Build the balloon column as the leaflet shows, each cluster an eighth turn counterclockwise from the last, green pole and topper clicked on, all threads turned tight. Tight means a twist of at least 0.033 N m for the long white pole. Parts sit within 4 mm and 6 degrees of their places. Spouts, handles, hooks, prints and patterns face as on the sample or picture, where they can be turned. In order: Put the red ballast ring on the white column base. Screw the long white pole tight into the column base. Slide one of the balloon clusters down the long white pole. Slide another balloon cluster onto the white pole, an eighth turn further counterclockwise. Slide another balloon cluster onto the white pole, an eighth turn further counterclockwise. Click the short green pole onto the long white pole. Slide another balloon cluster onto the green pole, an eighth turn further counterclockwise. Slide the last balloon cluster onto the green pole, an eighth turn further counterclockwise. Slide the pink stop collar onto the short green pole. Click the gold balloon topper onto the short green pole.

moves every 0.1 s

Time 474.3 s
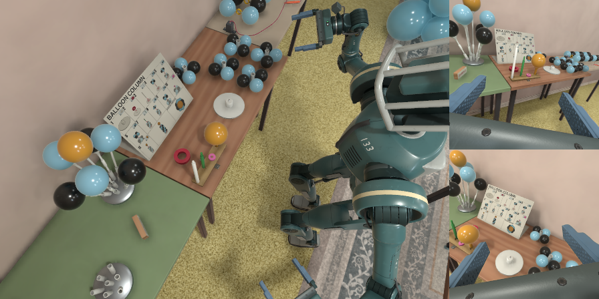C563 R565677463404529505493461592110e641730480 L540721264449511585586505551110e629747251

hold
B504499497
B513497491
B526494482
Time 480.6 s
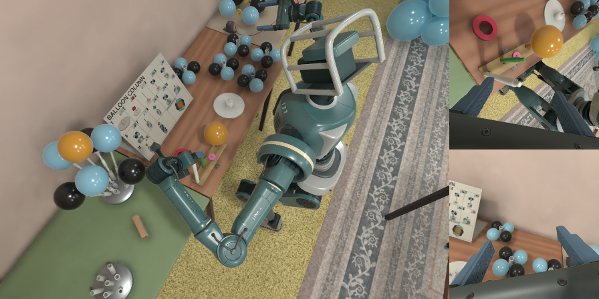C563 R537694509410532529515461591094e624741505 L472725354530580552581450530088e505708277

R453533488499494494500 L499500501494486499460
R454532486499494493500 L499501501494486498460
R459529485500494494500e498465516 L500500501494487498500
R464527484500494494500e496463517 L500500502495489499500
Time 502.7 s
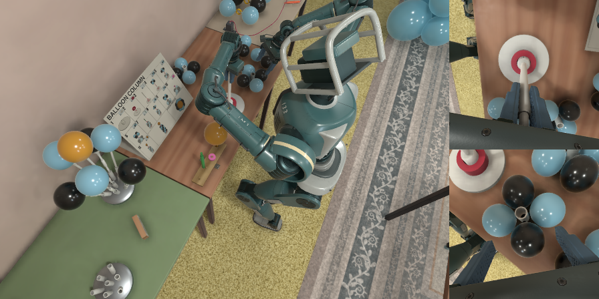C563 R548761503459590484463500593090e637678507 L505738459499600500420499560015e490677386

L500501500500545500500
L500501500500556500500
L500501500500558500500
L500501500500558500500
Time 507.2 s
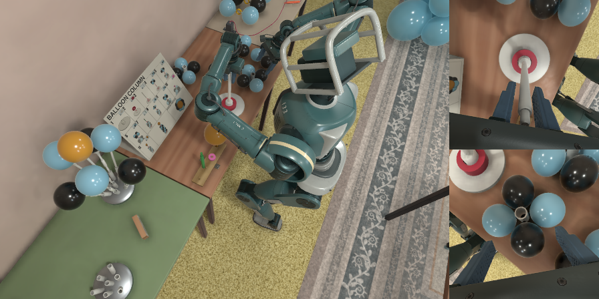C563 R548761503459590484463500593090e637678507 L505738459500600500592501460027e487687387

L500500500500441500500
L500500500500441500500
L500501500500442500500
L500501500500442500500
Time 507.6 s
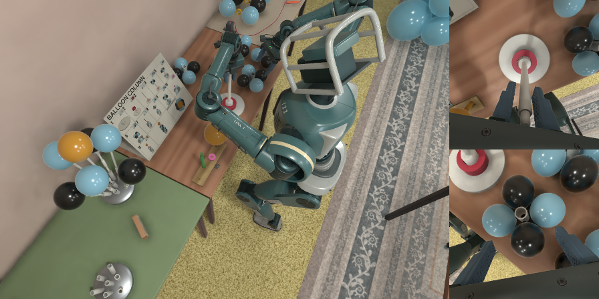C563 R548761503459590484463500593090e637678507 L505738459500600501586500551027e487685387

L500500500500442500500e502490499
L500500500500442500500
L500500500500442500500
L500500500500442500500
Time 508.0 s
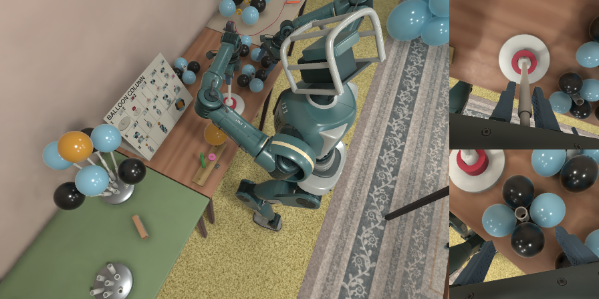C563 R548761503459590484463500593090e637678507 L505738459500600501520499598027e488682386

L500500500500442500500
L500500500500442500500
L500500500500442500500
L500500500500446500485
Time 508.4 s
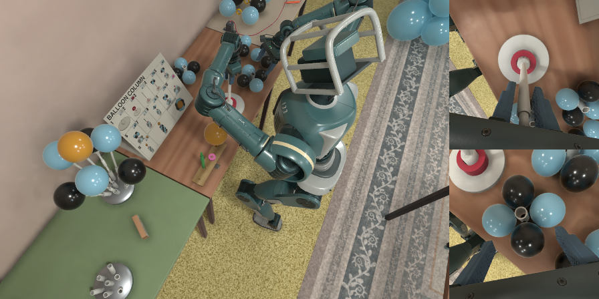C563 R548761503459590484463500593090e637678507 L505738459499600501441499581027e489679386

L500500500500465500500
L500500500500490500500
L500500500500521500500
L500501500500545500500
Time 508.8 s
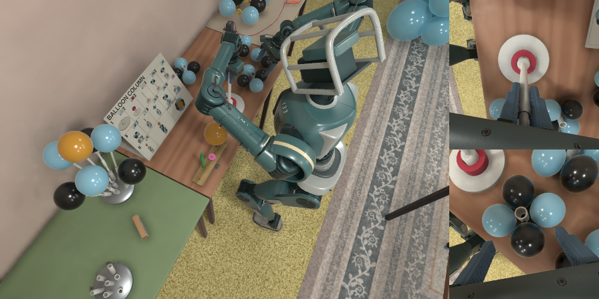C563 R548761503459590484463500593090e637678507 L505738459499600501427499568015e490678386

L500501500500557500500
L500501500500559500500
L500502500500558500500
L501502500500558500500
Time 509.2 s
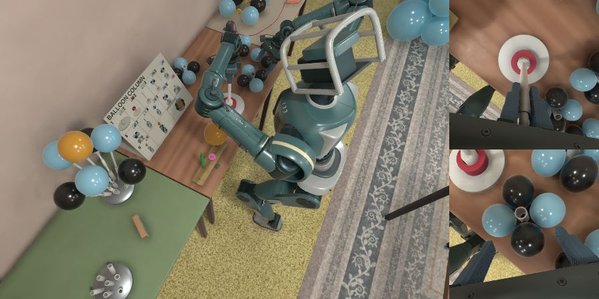C563 R548761503459590484463500593090e637678507 L505738459499600501500499600015e488681386

L501502499500558500500
L501503499500558500500
L500503499499558500500
L500503499499558500500
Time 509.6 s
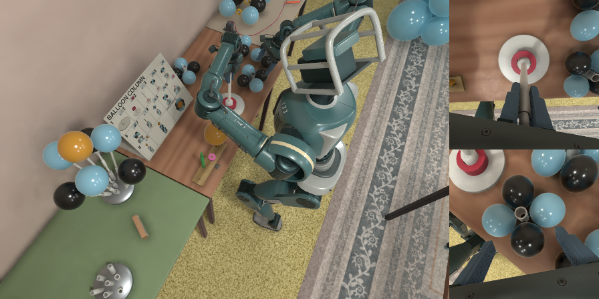C563 R548761503459590484463500593090e637678507 L505738460499600501574500567015e488684387

L500503499500559500500
L500504498500559500500
L500504498500558500500
L500504498500558500500
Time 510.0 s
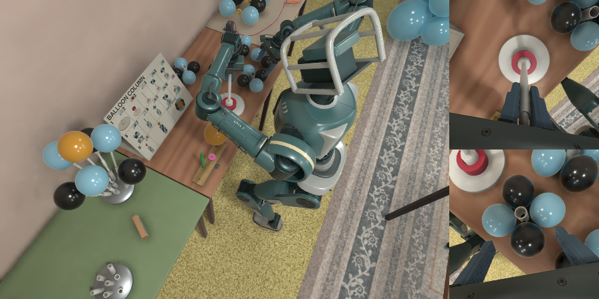C563 R548761503459590484463500593090e637678507 L505738460499600501600501500014e487687387

L499504498499558500500
L499504498499558500500
L499504499500558500500
L499504499500558500500
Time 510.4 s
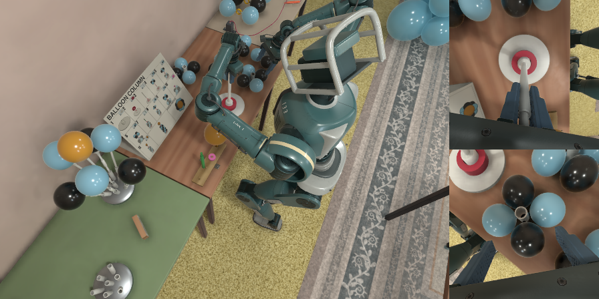C563 R548761503459590484463500593090e637678507 L506738459500600501559501419015e487689387

L499504499500558500500
L498504499500558500500
L498504499500558500500
L498504499500558501500
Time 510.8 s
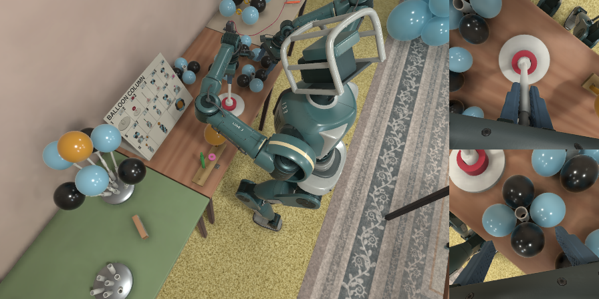C563 R548761503459590484463500593090e637678507 L506738459500600501490501401014e487690387

L498504500500558501500
L498504500500558500500
L499504500500558500500
L499504500500555500500
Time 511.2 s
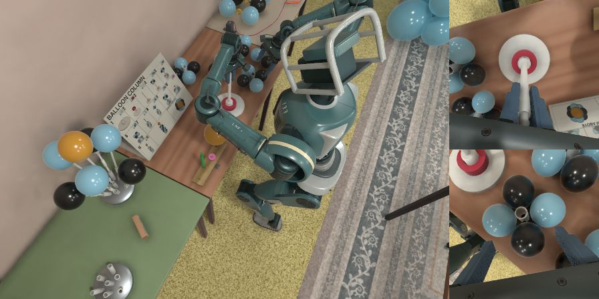C563 R548761503459590484463500593090e637678507 L506739459500600501414500449014e487692387

L499504500500535500500
L499504500500514500500
hold
hold
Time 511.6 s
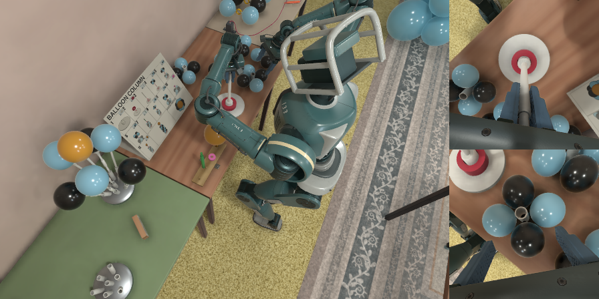C563 R548761503459590484463500593090e637678507 L505739459500600501402500479015e486692387

L499501500500499500512
L499499500500495500500
L500499500500476500500
L500499500500455500500
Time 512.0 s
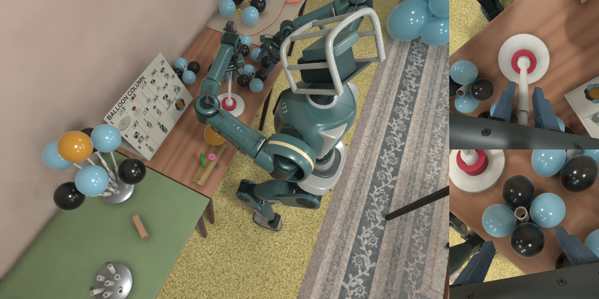C563 R548761503459590484463500593090e637678507 L505738459500600501406500466027e486692387

L500500500500444500500
L500500500500442500500
L500500500500442500500
L500500500500442500500
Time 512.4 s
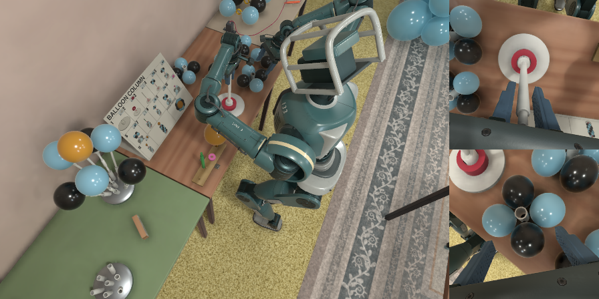C563 R548761503459590484463500593090e637678507 L505738459499600500460500408027e487691387

L500500500500441500500
L500500500500441500500
L500500500500442500500
L500500500500442500500
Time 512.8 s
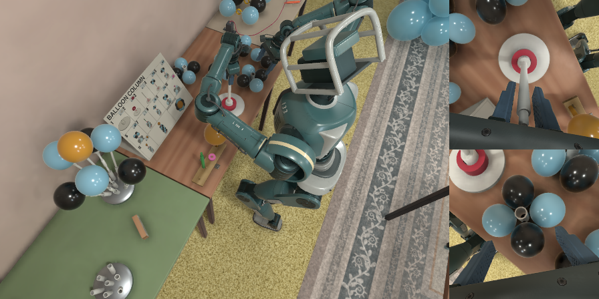C563 R548761503459590484463500593090e637678507 L505738459499600500532500405027e487689387

L500500500500442500500
L500500500500442500500
L500500500501442500500
L500500500501446500485
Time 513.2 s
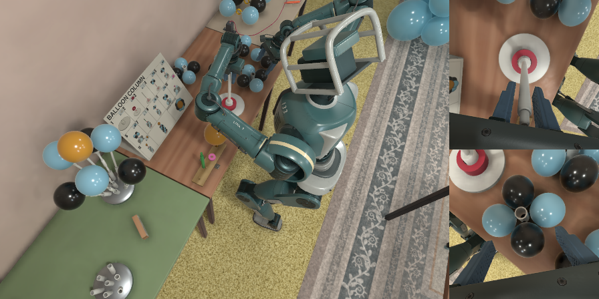C563 R548761503459590484463500593090e637678507 L505738459499600500595501470027e487687387

L500500500500465500500
L500500500500491500500
L499501500500522500500
L499501500500545500500
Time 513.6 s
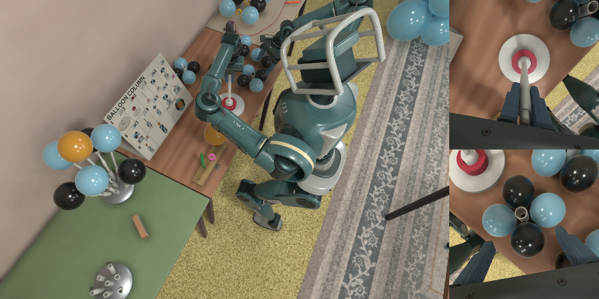C563 R548761503459590484463500593090e637678507 L505738459500600501600501495015e487687387

L500501500500556500500
L500502500500558500500
L500502500500558500500
L500502500500559501500
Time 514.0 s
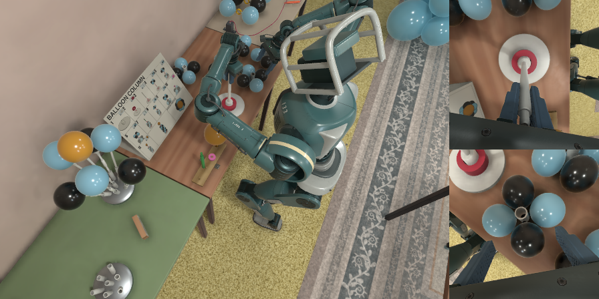C563 R548761503459590484463500593090e637678507 L505738459500600501567501426015e487689387

L500502500500559500500
L501502500500559500500
L501502500500558500500
L501502500500559501500
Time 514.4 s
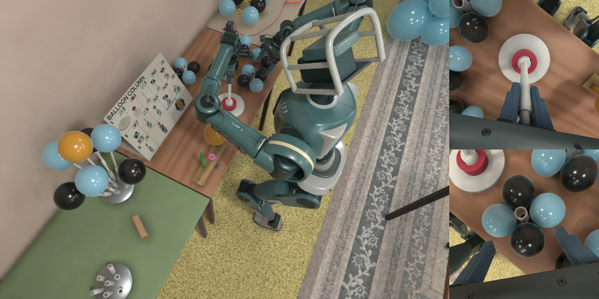C563 R548761503459590484463500593090e637678507 L505739459500600500480500402015e487691387

L501503500500559501500
L501503499500559500500
L500503499500559500500
L500503500500555500500
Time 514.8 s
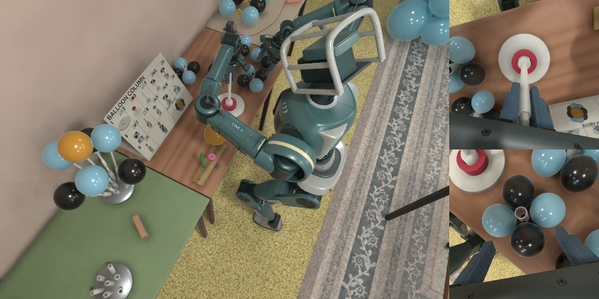C563 R548761503459590484463500593090e637678507 L505739459499600501414500449015e486692387

L500503500500535500500
L500503500499514500500
hold
hold
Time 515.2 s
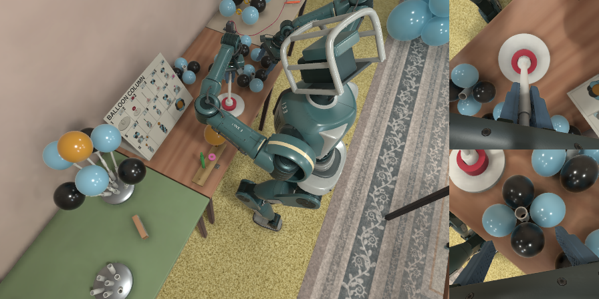C563 R548761503459590484463500593090e637678507 L505739459499600501402500479015e487692387

L500500499500499500511
L500498499500495500500
L500498500500476500500
L500499500500455500500
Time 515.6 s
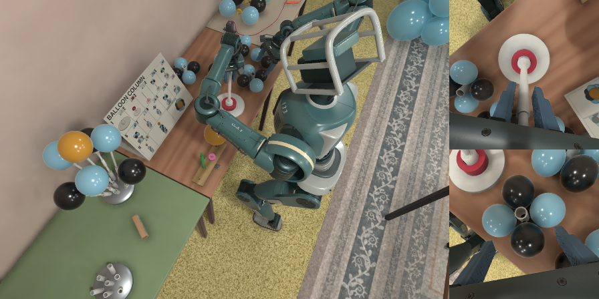C563 R548761503459590484463500593090e637678507 L505739459499600501406500466026e486692387

L500500500500444500500
L500500500500442500500
L500500500500442500500
L500500500500442499500
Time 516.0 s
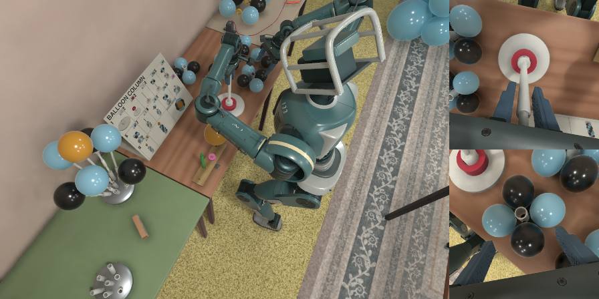C563 R548761503459590484463500593090e637678507 L505739459499600501451500413026e487691387

L500500500500442499500
L499500500500442500500
L500500500500442500500
L500500500500442500500
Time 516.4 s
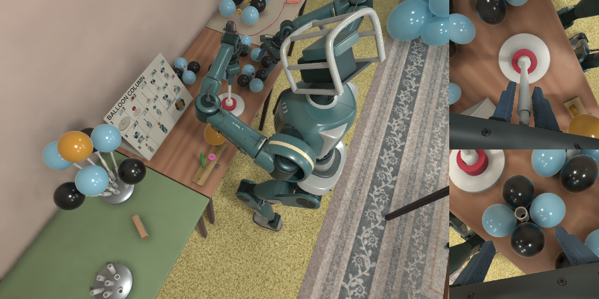C563 R548761503459590484463500593090e637678507 L505739459500600500542501409026e487690387

L500500500500442500500
L500500500500441500500e501492499
L500500500500441500500
L500500500500442500500
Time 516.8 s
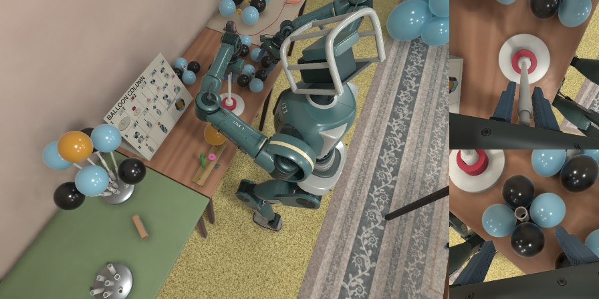C563 R548761503459590484463500593090e637678507 L505739459500600500596500470026e487687387

L500500500500442500500
L500500500500446500486
L500500500500466500500
L500500500500491500500
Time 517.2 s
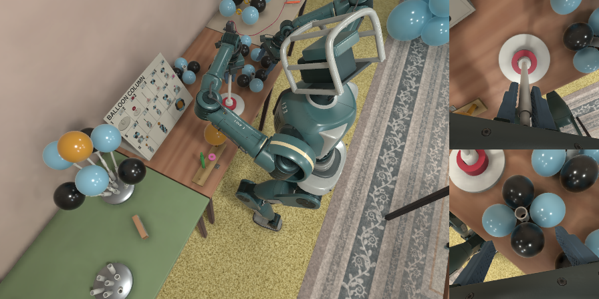C563 R548761503459590484463500593090e637678507 L505739459500600500592500539016e487685387

L500500500500521500500
L499501500500545500500
L500501500500556500500
L500501499500558500500
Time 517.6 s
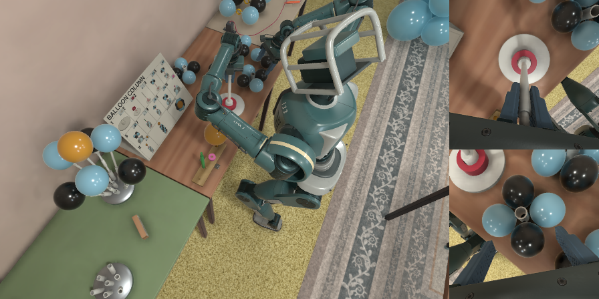C563 R548761503459590484463500593090e637678507 L505739459500600500600500500015e487687387

L500502500500559500500
L500502500500559500500
L500502500500559500500
L500503500500559500500
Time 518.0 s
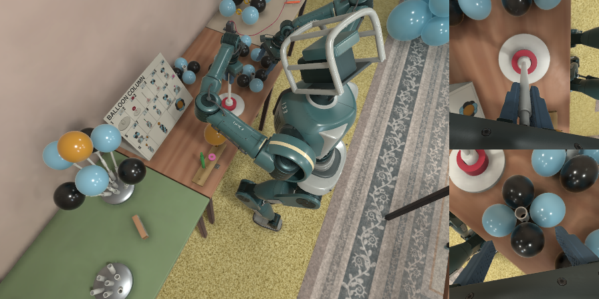C563 R548761503459590484463500593090e637678507 L505739459500600501559501419015e487689387

L500503500500558500500
L500503500500558500500
L500503500500559500500
L501503500500559500500
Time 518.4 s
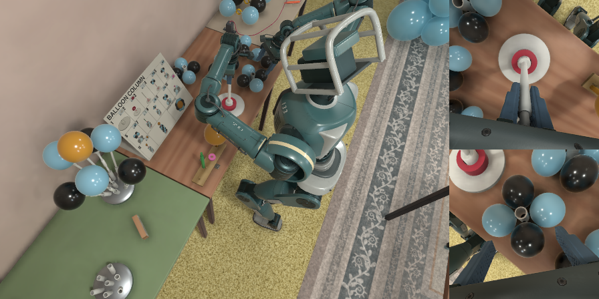C563 R548761503459590484463500593090e637678507 L505739459500600500480500402015e487691387

L501503500500559500507
L501503499500559500500
L500503499500558500500
L500502499500555500500
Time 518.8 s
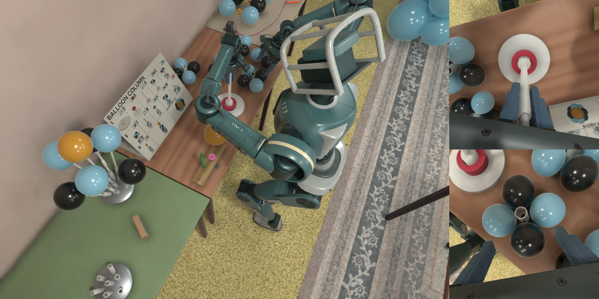C563 R548761503459590484463500593090e637678507 L505740459500600500414500449015e487692387

L500502500500535500500
L500502500500514500500
hold
hold
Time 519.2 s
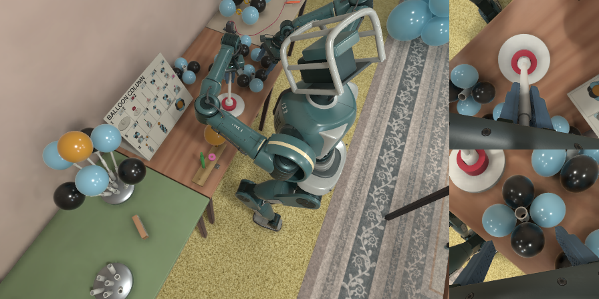C563 R548761503459590484463500593090e637678507 L505740459500600500402500478015e487692387

R500511500500501500500 L500501500500500500525
R500522500
R501531500500501500500
R501532500
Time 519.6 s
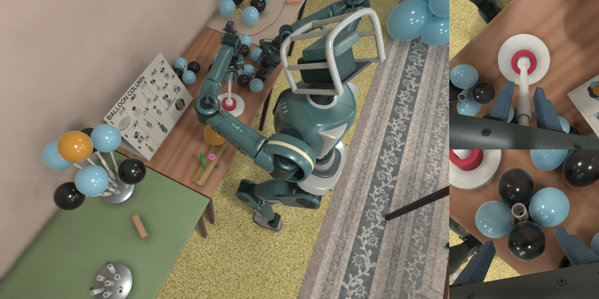C563 R548767503459590484464500593090e635682510 L505740459500600500402500479031e487693387

R501529500
R500523500501500500478
R500514500
hold
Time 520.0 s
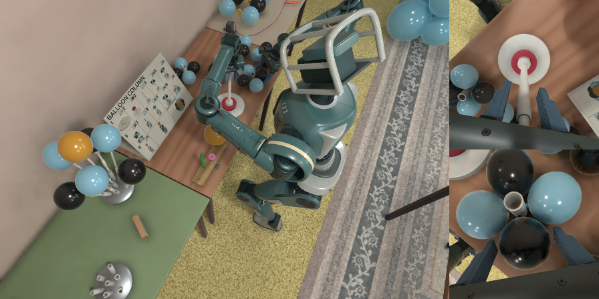C563 R548778503459590485464499593080e634689512 L505740459500600500402500479040e486693387

L500500500500501500500
R500500500
L500500500500500500500
hold
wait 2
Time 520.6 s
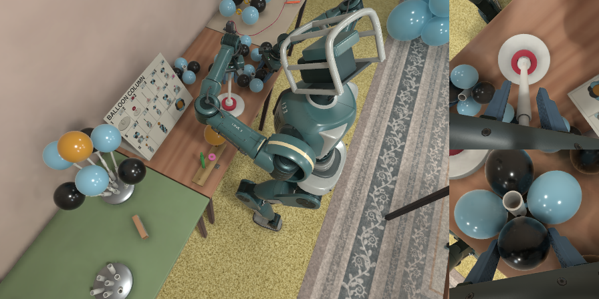C563 R548778503459590485464499593070e634689512 L505740459500600500402500479040e487693387

R499493500 L500489500
R498485499500499500500 L499478500
R494477497500495500500 L500466499
R489473495500490500500 L499462496
